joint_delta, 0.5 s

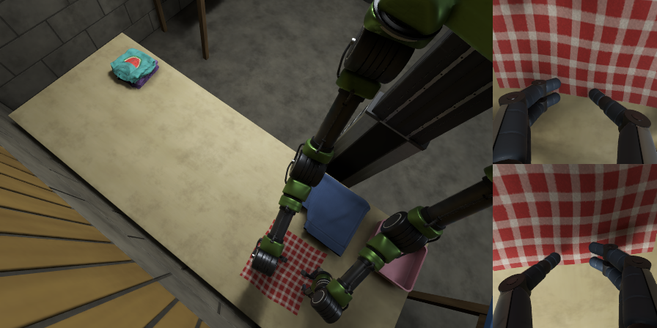R joints -14 28 48 6 -111 10, 542 -97 33, 7 0 -100, 99 7 7, 40, tips 0 -29 145, 12 28 146, -12 28 146. L joints -9 21 58 9 -114 15, 523 135 33, 7 0 -100, -99 -9 -7, 40, tips 0 29 145, 12 -28 147, -12 -28 147. Torso joints 736. Base. Camera 657 -215 1113, -32 -16 -93, -62 78 8

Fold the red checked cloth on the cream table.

R506570342508550501500t500500500i500500500m500500500 L505549385513525503500t500500500i500500500m500500500
